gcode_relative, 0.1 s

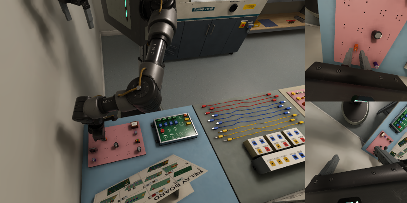R 355 61 513, 0 0 -100, -34 94 0, 110. L 515 327 63, 0 0 -100, 47 88 0, 22. Camera 561 717 813, -43 -42 -80, -74 67 5

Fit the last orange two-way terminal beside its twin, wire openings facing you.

T2 G91 G1 X0.1 Y-0.4 Z-3.1
